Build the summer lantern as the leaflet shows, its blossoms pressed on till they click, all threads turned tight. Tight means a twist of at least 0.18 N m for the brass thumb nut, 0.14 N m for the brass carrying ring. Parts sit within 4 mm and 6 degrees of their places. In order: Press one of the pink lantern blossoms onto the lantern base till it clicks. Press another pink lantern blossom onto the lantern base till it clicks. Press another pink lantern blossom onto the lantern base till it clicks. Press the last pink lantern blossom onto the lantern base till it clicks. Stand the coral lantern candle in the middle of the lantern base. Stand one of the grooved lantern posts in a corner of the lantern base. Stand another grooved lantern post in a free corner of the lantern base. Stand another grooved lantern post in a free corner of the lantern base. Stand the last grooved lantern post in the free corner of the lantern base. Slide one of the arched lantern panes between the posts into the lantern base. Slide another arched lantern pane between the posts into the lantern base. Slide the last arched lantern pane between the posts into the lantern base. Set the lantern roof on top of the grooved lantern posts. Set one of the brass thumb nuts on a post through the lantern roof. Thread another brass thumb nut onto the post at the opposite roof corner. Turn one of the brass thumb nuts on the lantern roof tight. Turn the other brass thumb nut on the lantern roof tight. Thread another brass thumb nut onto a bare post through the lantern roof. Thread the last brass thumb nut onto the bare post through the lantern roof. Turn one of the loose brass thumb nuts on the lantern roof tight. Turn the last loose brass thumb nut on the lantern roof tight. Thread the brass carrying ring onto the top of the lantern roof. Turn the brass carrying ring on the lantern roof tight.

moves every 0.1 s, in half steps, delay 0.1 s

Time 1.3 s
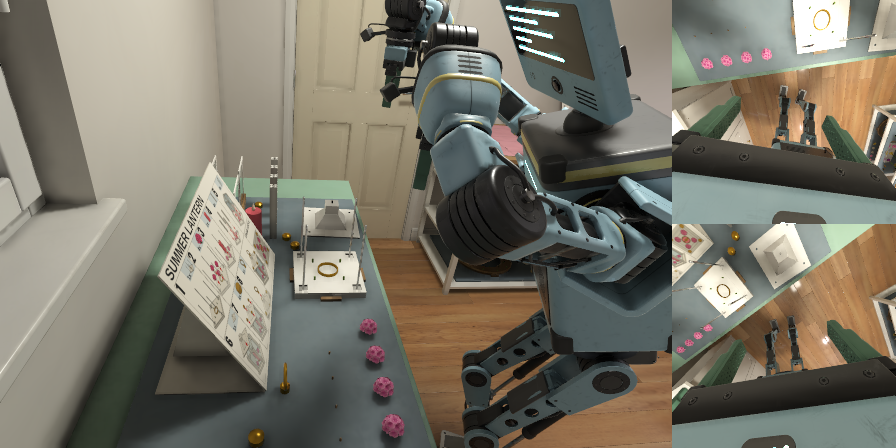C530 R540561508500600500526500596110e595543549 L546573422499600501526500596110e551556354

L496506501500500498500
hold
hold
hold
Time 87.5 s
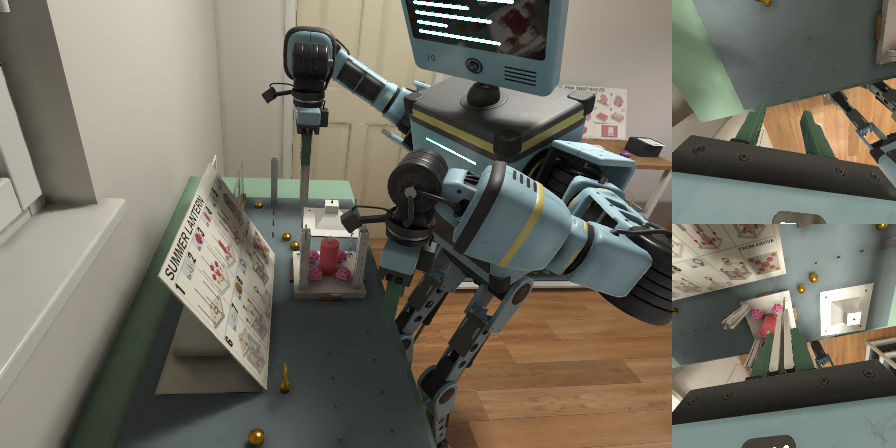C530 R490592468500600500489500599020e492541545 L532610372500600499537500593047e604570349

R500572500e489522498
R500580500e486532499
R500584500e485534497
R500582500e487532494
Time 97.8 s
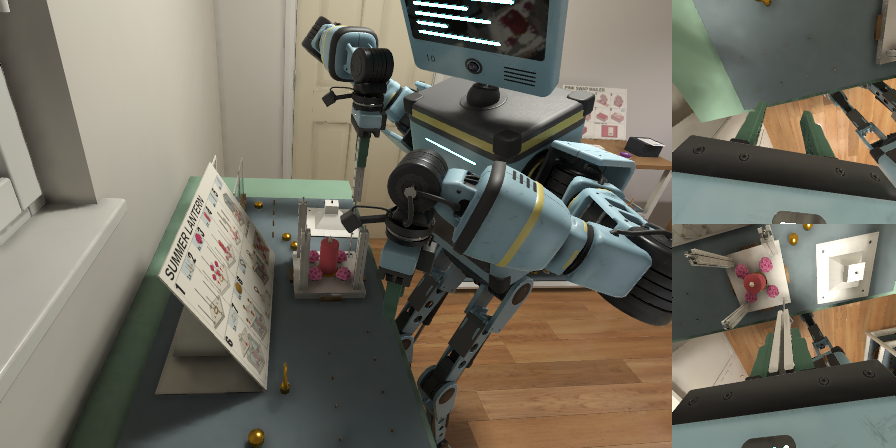C530 R522590472501600501489499599020e496534544 L532610372500600500537500593047e604570349

R500516500
R500536500
R500556500e489516496
R500570500e487520494
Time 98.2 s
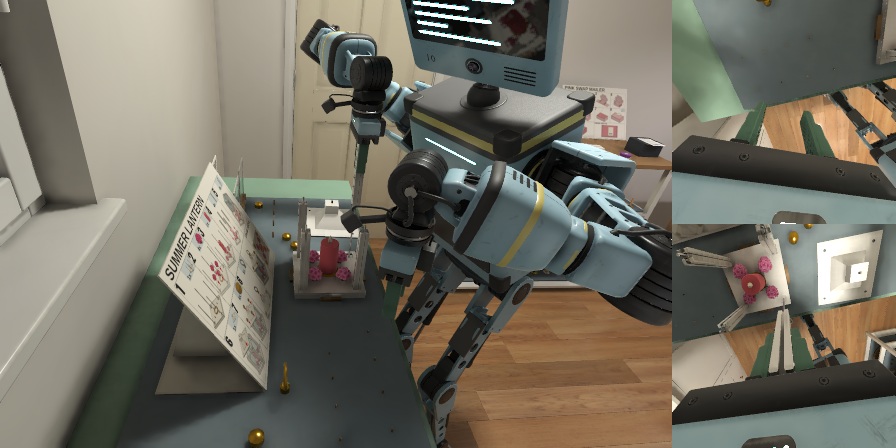C530 R522596472501600501489499599020e495536543 L532610372500600499537500593047e604570349

R500580500e482528491
R500582500e481534485
R500582500e483534483
R500582500e485532482
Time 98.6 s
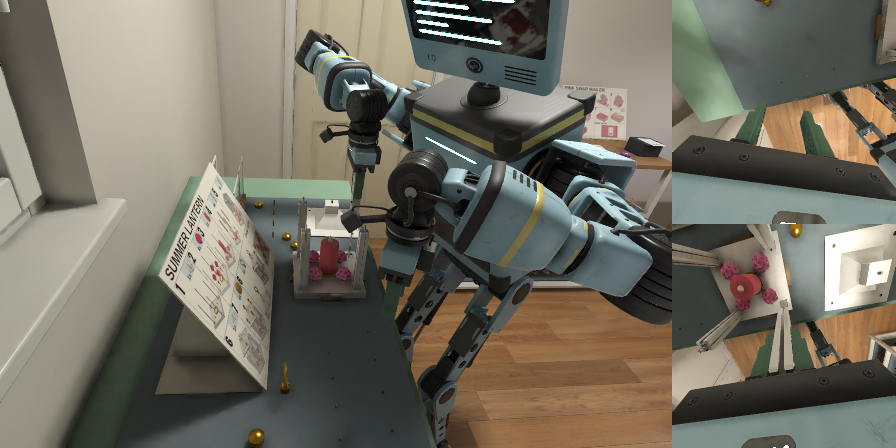C530 R523613472501600501489499599020e492542541 L532610372500600499537500593047e604569349

R500576500
R498568500
R498552500
R498532500
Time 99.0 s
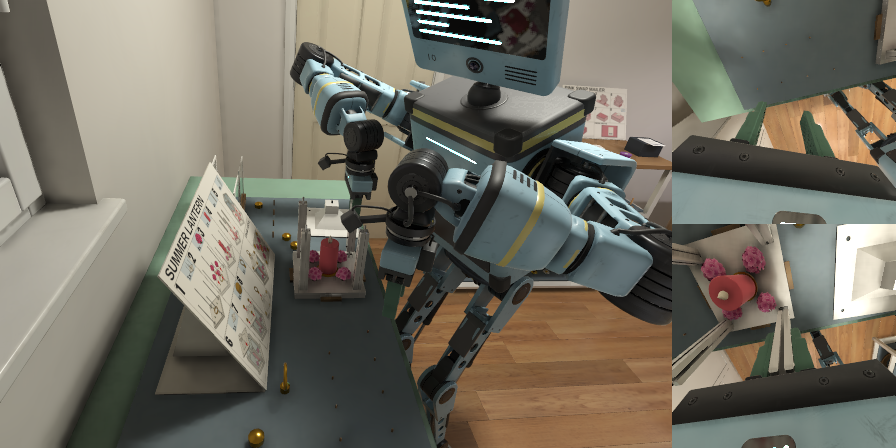C530 R523630472500600501489499599020e489549537 L532610372500600499537500593047e604569349

R498520500
R498514500
R498508498
hold
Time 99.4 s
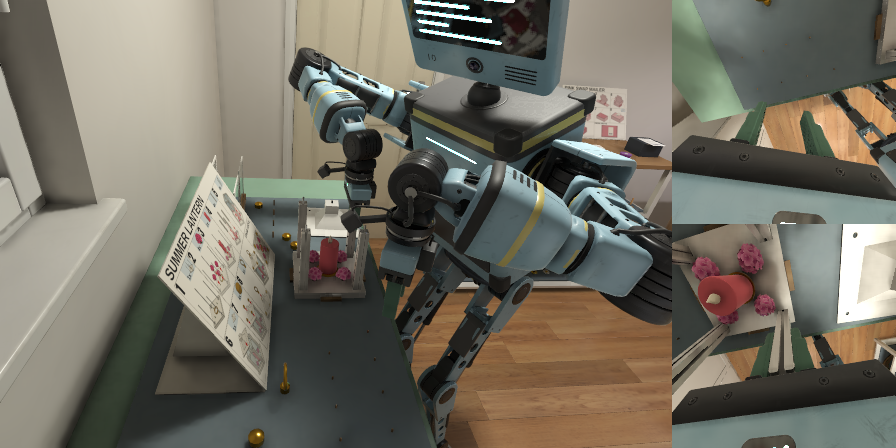C530 R523634472500600501489499599020e488552535 L532610372500600499537500593047e604569349

hold
R500500500
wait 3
R500500500500500500516
hold
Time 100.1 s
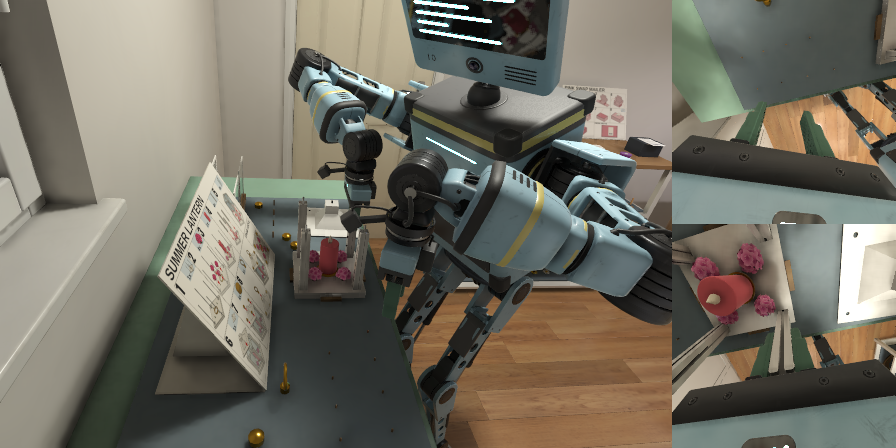C530 R523634472500600501489499599020e487553535 L532610372500600500537500593047e604569349

hold
hold
hold
R500484500
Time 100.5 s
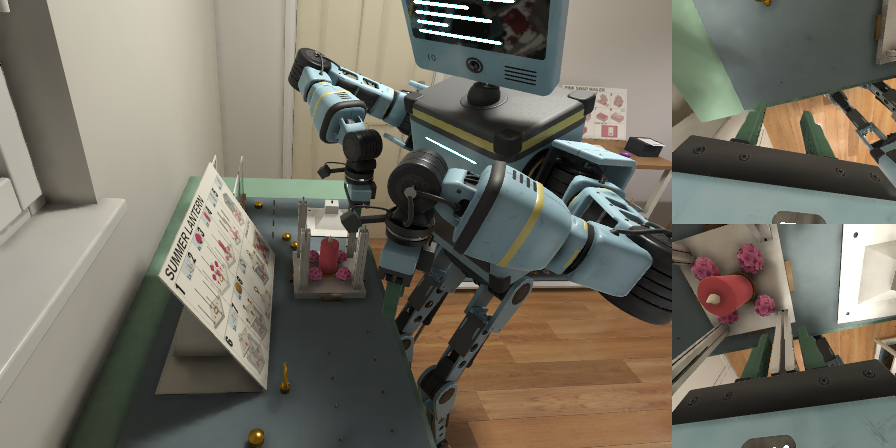C530 R523634472500600501489499599036e487552535 L532610372500600499537500593047e604569349

R498464500
R498440498
R500424500
R498414500e518454523
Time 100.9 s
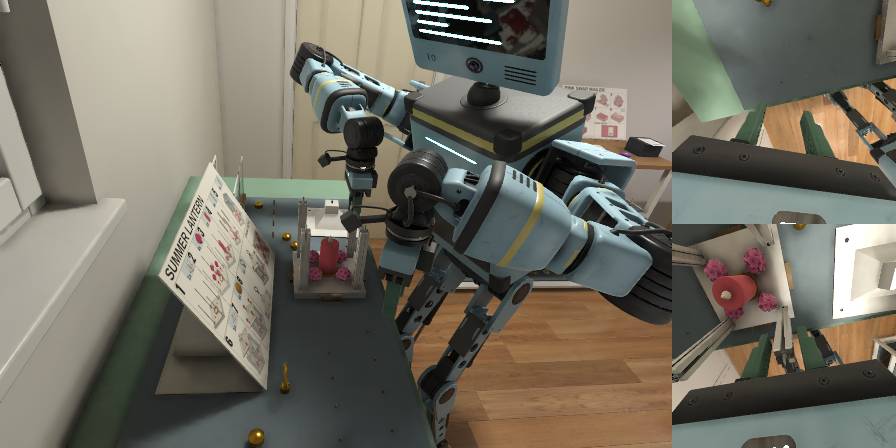C530 R522624472500600501489500599036e489549537 L532610372500600499537500593047e604569349

R496412503500502500500
R477426508500514500500
R454450514500528498500
R440476519500534500500
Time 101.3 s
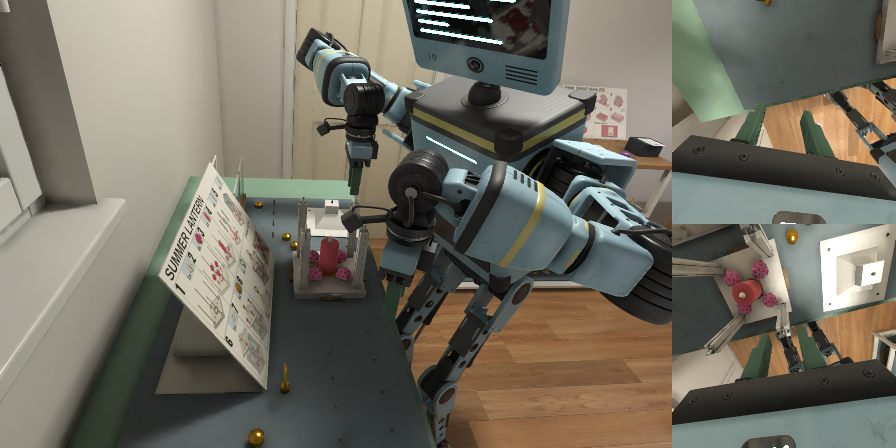C530 R519607473500600500496500600036e492541543 L532610372500600500537500593047e604569349

R436498520500536500500
R436510520500536500500
R436512520500536500500e500510533
R437512522500536502500e501508530
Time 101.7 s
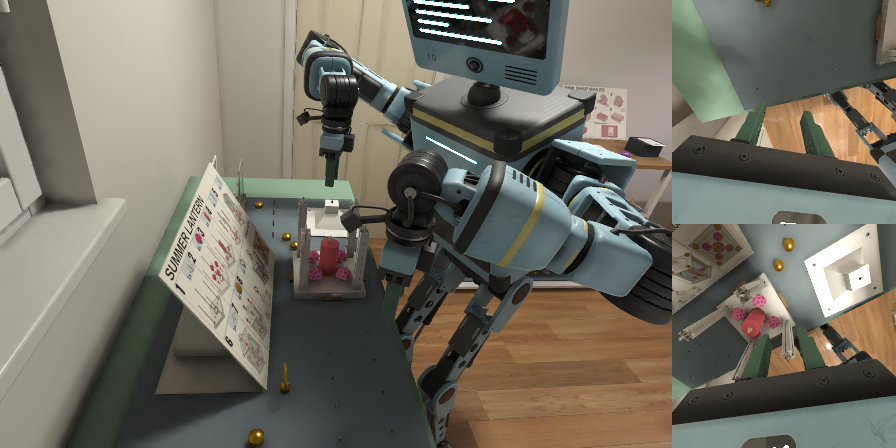C530 R503607478501600500527500596036e492544554 L532610372500600500537500593047e604569349

R436510520500536502500e501510526
R436512520500536500500e500512520
R436510520500536500500
R437510522500536500500
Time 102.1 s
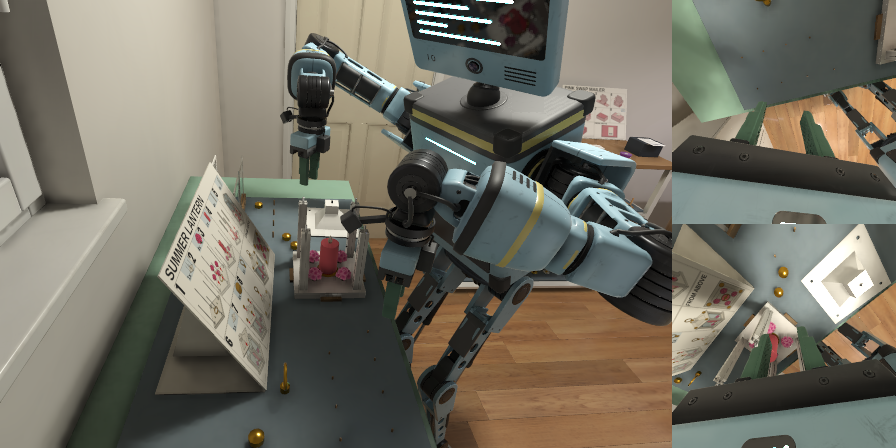C530 R491609482501600500550500587036e492545558 L532610372500600499537500593047e604570349

R437512522500536500500
R436510520500536502500
R436510520500534502500
R436510520500534500500
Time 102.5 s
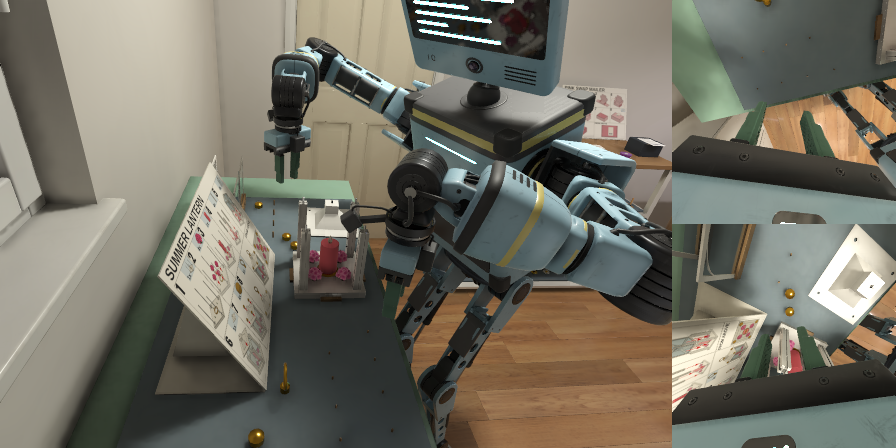C530 R477611486500600500571500570036e492548562 L532610372500600499537500593047e604570349

R438510519500536500500
R438510519500536502500e498506502
R437510522500536502500e500500498
R437510522500536500500
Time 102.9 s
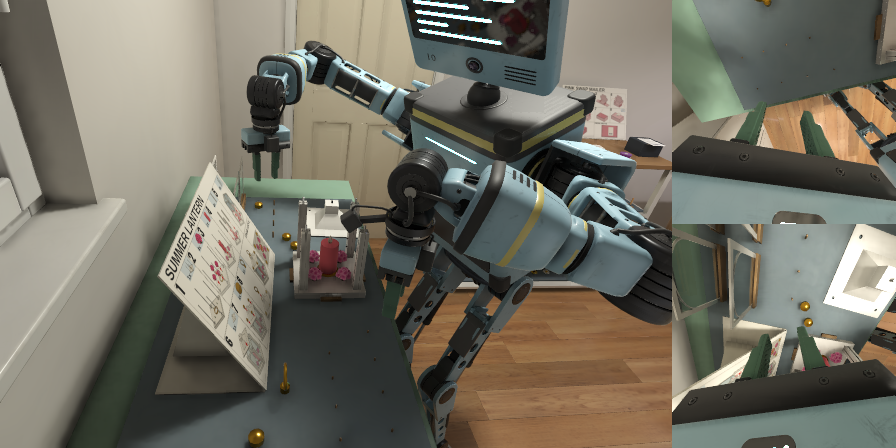C530 R463614491500600500588500548036e491551563 L532610372500600499537500593047e604569349

R436512520500536500500
R438512519500534502500
R442510519500532502500
R454506514500526500500
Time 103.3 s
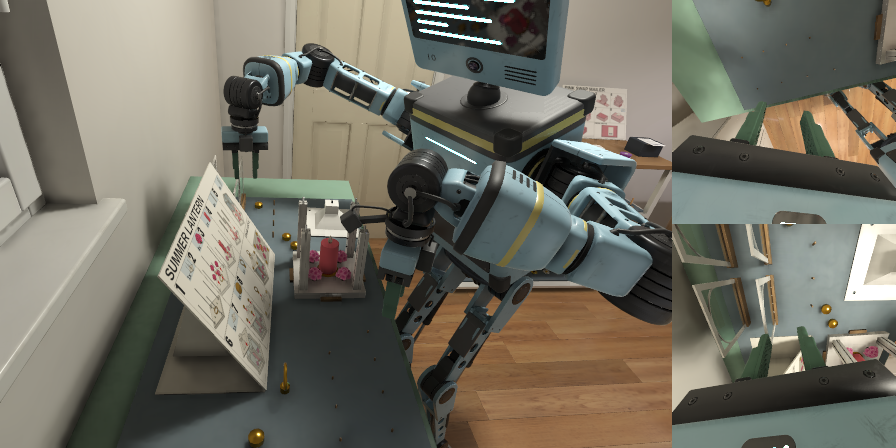C530 R449616495500600500597500523036e490553561 L532610372500600499537500593047e604569349

R467506510500520500500
R483504505
hold
hold
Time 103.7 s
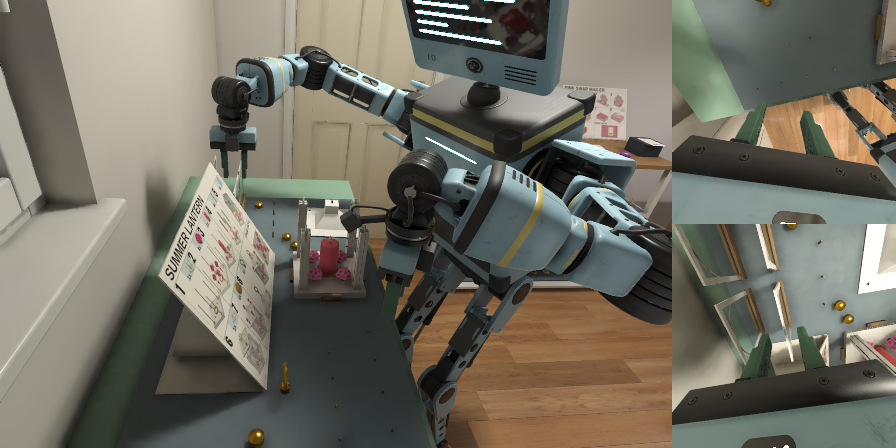C530 R443617497500600500599500511036e489554559 L532610372500600499537500593047e604569349

R502514498500500500486
R502532498
R500550498
R500560498
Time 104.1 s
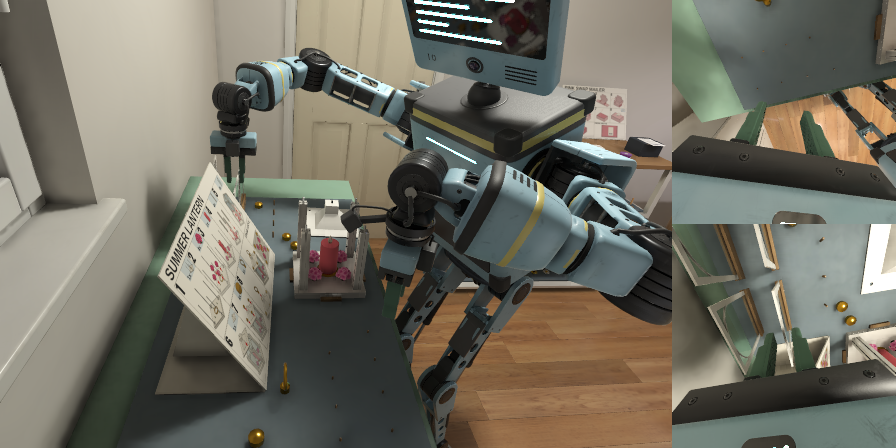C530 R444622497500600500599500511022e488555559 L532610372500600499537500593047e604569349

R500564500
R500562500e496520499
R500552500e498514498
R500536500
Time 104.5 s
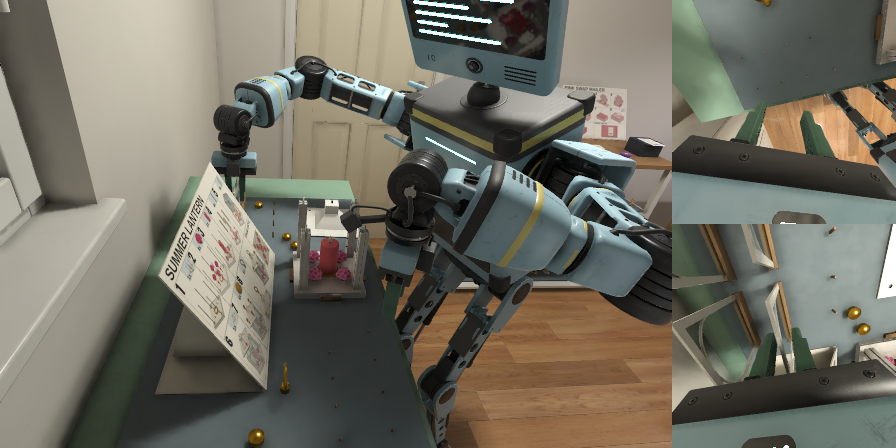C530 R444637497500600500599500511022e487562558 L532610372500600500537500593047e604570349

R500518500
hold
hold
hold
R500500500500500500478
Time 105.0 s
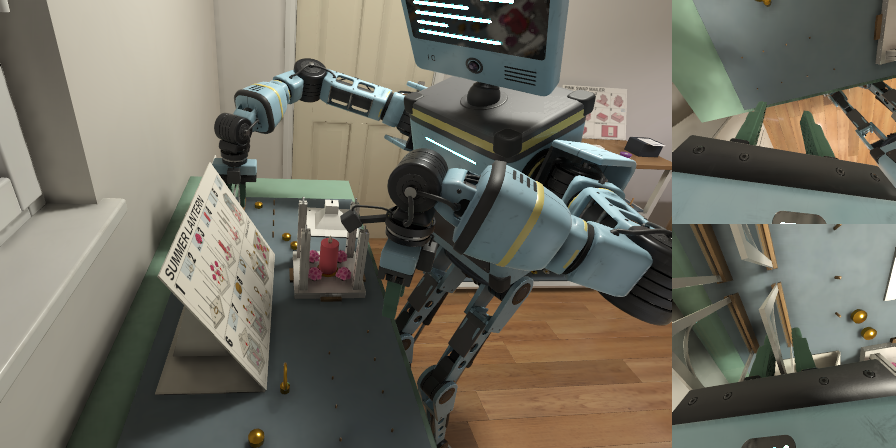C530 R444639497500600500599500511022e486563557 L532610372500600499537500593047e604570349

hold
hold
hold
R498488500
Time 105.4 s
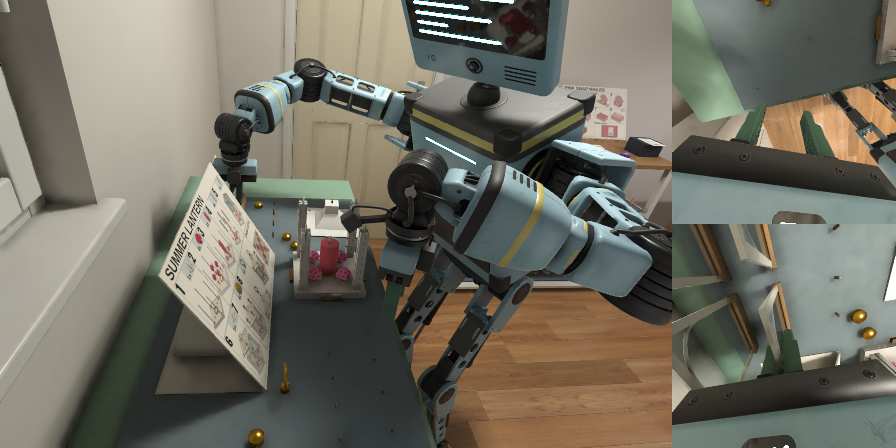C530 R444639497500600500599500511002e486563557 L532610372500600499537500593047e604570349

R498470500
R500446498
R504424497498498502500
R511410492498494502500
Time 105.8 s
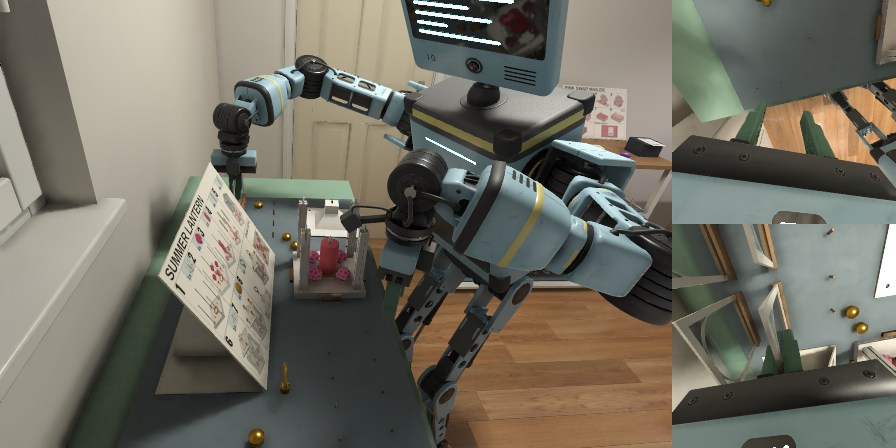C530 R444628497500600500599500512002e488559559 L532610372500600500537500593047e604570349

R523406482500486500500e512456498
R535414469502476500500e512456486
R545428459502470500500
R551450456502466500500
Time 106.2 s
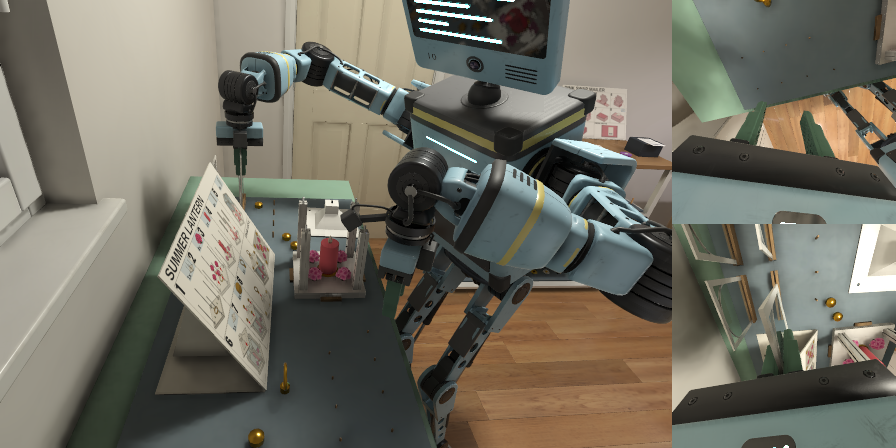C530 R449611492500600500597500525002e490551558 L532610372500600499537500593047e604569349

R553456454500464500500
R553470454500464500500
R553474454500466500500
R552476452500466500500e505480473
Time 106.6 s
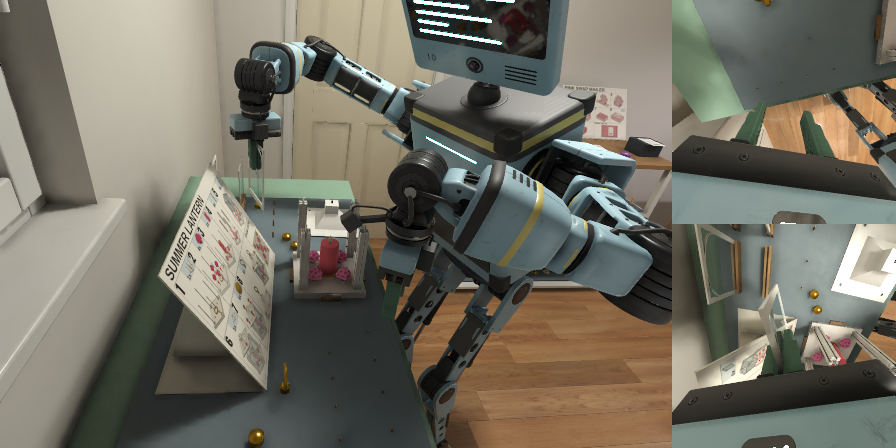C530 R461603482499600500587500550002e491547554 L532610372500600499537500593047e604569349

R553476454500464498500e505482473
R553476454500464498500e505484469
R553476454500466500500
R553476454500464500500
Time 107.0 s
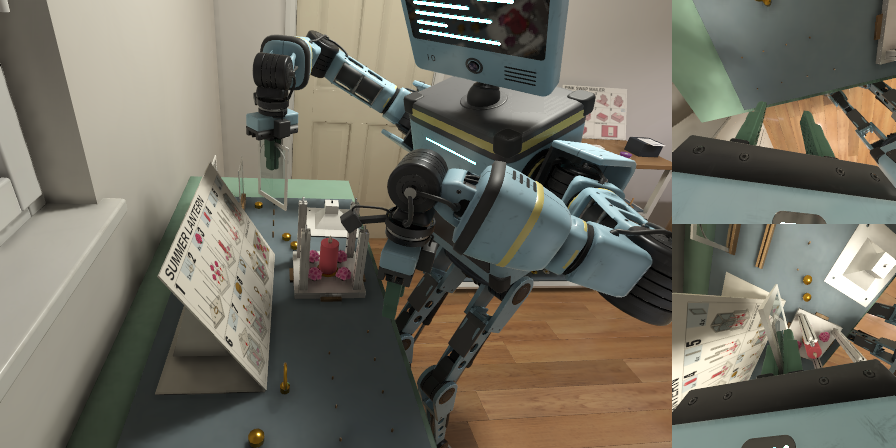C530 R474597470500600500568500573002e492542545 L532610372500600499537500593047e604570349

R553476454500464500500
R553478454500466500500
R553478454500466500500
R553476454500464500500e511484457
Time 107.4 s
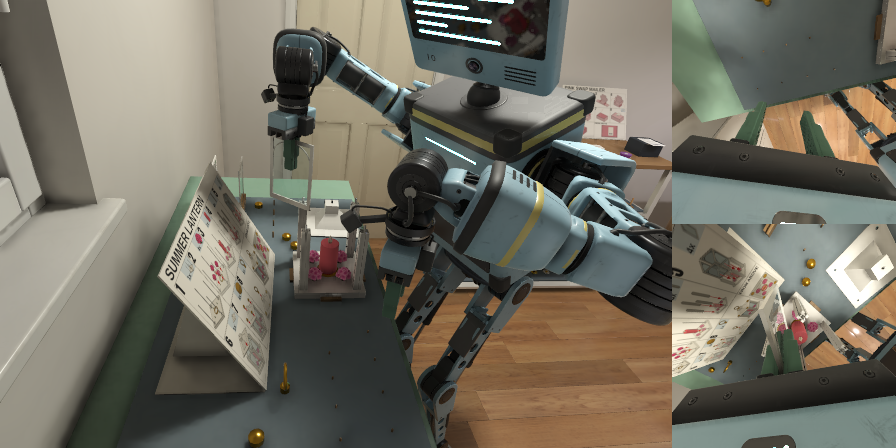C530 R484592461500600500549500587002e493540539 L532610372500600499537500593047e604570349

R551476454500464500500e513484457
R551476454500466500500e514486455
R553478454500466500500e514490453
R552474452500464500500e516490454
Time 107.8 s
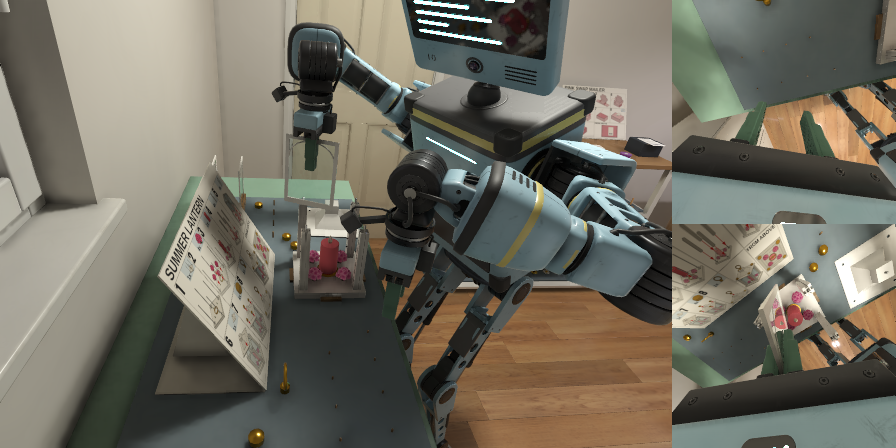C530 R495587451500600500524500597002e495537529 L532610372500600500537500593047e604570349

R553474454500464500500e518490454
R551486456500466500500e518494452
R547498457500468500500e516498454
R533516470500476500500
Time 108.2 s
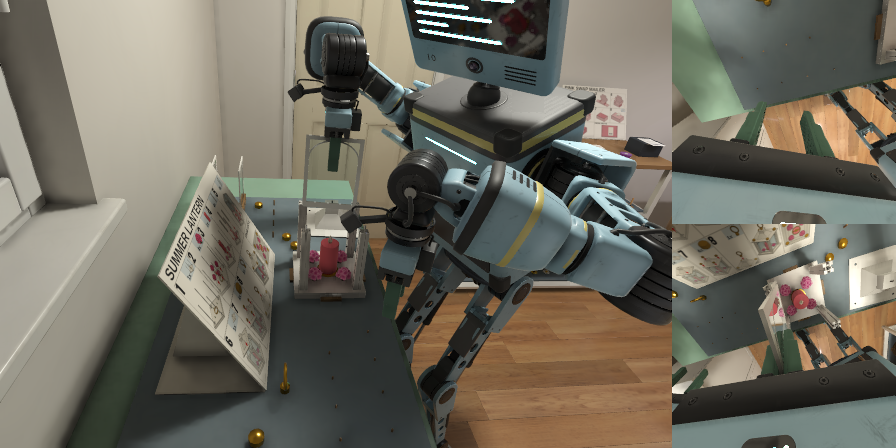C530 R507583441500600500497500600002e499535519 L532610372500600499537500593047e604570349

R516530485
R504530497
R500514500500500498500
R498502500
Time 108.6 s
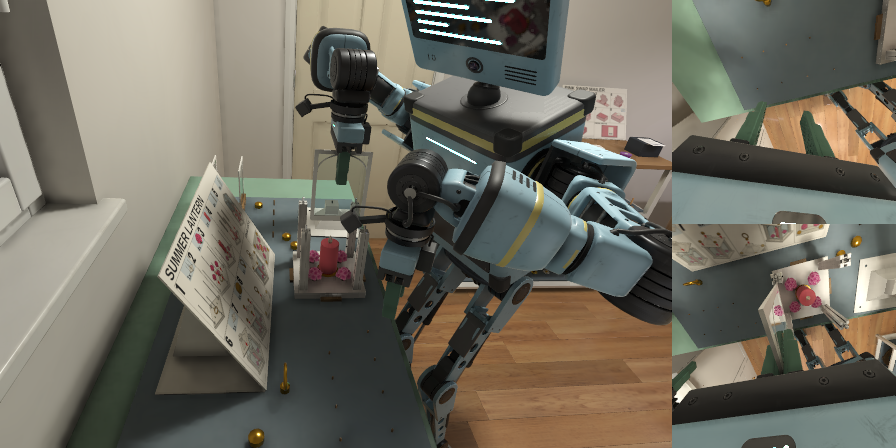C530 R510588438500600500489500599002e499537514 L532610372500600499537500593047e604569349

hold
hold
R500510498
R500518498502500500500
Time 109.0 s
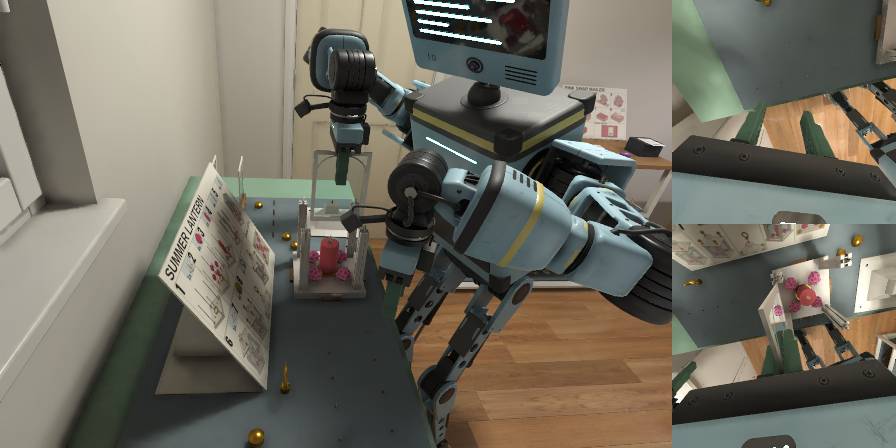C530 R510588438500600500489500599002e499537514 L532610372500600499537500593047e604569349

R500522498
R500522498
R500520500
R500516500
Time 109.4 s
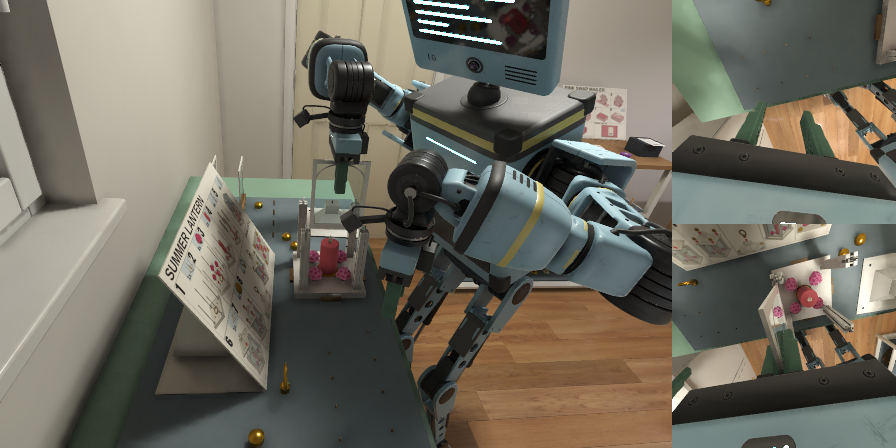C530 R510593437500600501489499599002e498540513 L532610372500600500537500593047e604569349

R500514500
R500512500
R500506500
R500502500
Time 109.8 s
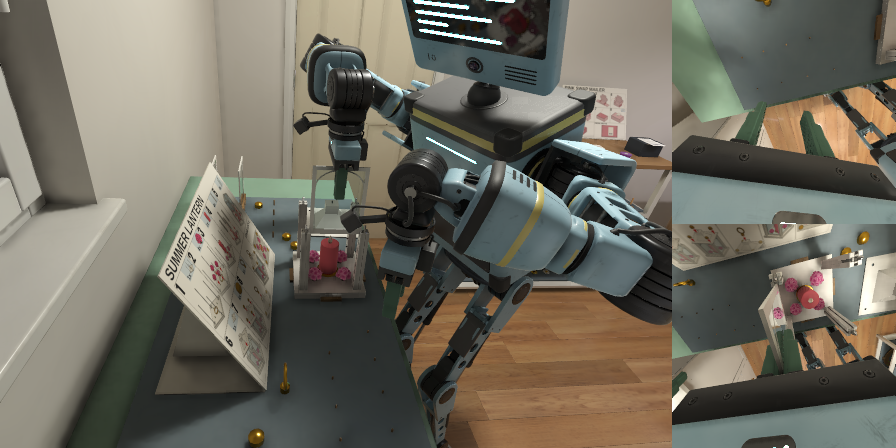C530 R510596437501600501489499599002e497541513 L532610372500600499537500593047e604569349

hold
hold
R500518500
R500540500
R500564500e489524496
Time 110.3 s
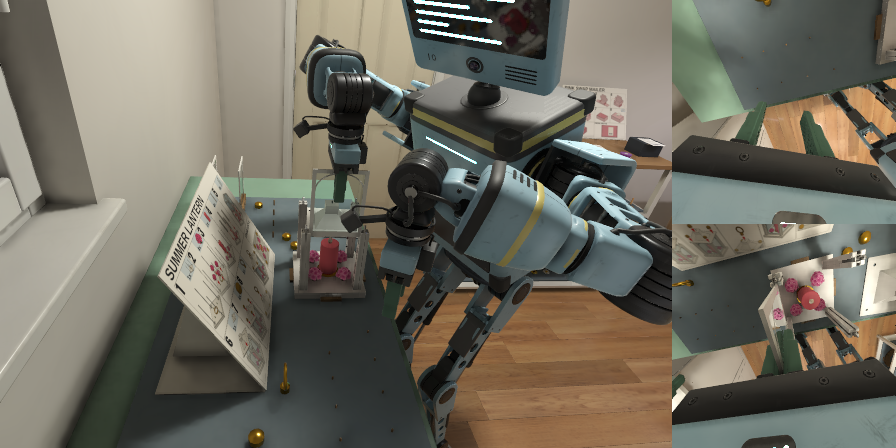C530 R510599437500600501489499599002e497542513 L532610372500600499537500593047e604569349

R500578500e489526496
R502586500
R500588502
R500582502
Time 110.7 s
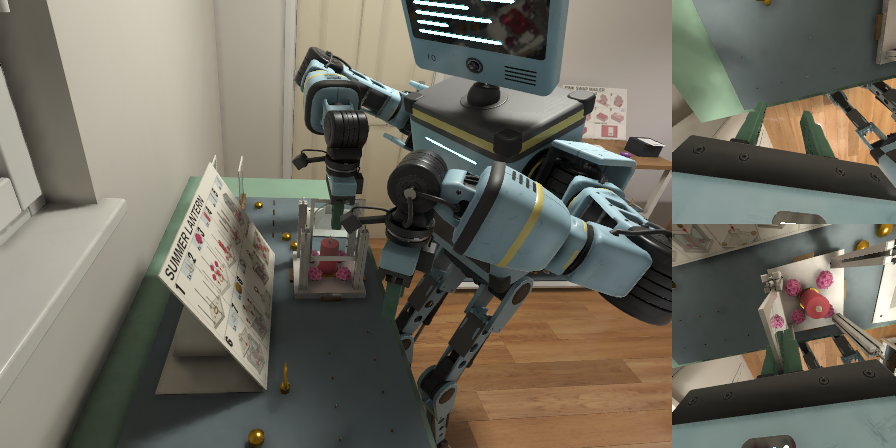C530 R510617437501600501489499599002e494548512 L532610372500600500537500593047e604570349

R500576500
R500558500
R500538500
R500524500
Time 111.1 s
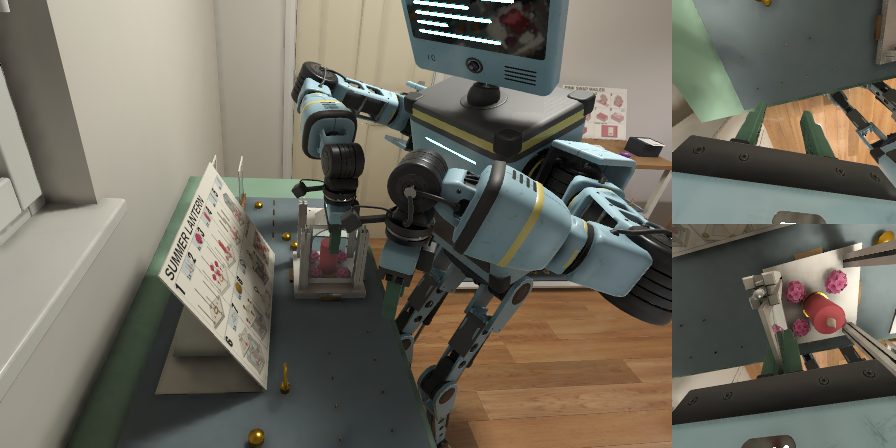C530 R510631438501600501489499599002e492557510 L532610372500600499537500593047e604570349

R500516500
R500508500
hold
hold
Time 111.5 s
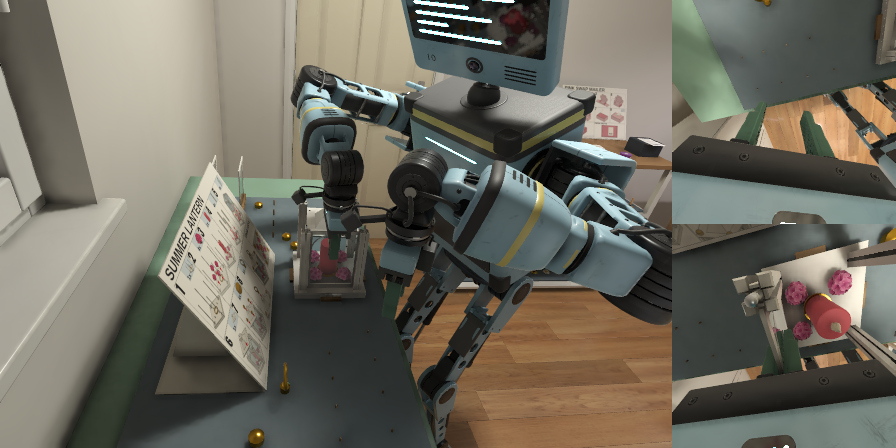C530 R510634438501600501489499599002e492559509 L532610372500600499537500593047e604569349

R500502500500500500518
hold
hold
hold
R500488500e502490502
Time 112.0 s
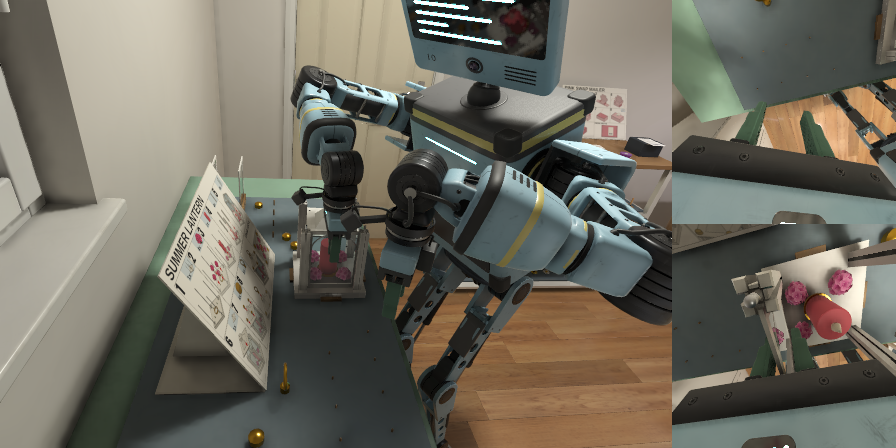C530 R510635438501600501489499599020e492559509 L532610372500600500537500593047e604570349

R500468500e505476505
R500446500
R500428500
R498414502500502500500
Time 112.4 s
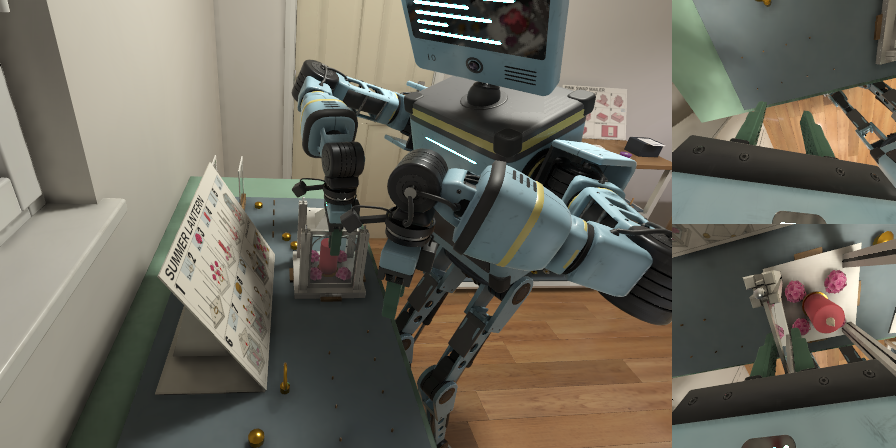C530 R510628438501600501489499599020e493555510 L532610372500600500537500593047e604570349

R496408509500504500500
R482422526500512500500
R463450551500524500500e494470558
R447476568500532498500e487484574
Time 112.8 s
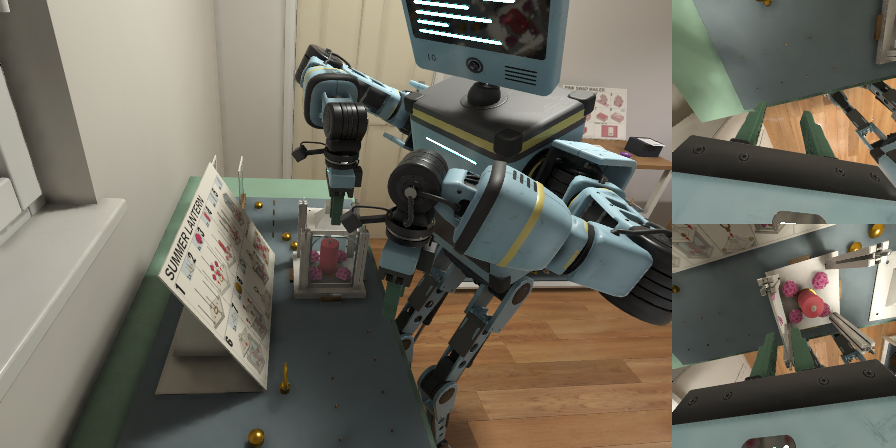C530 R507608442500600500496500600020e493545519 L532610372500600500537500593047e604569349

R443494575500536498500e486492580
R443508577502538500500
R443500575500536502500
R443506577500536500500
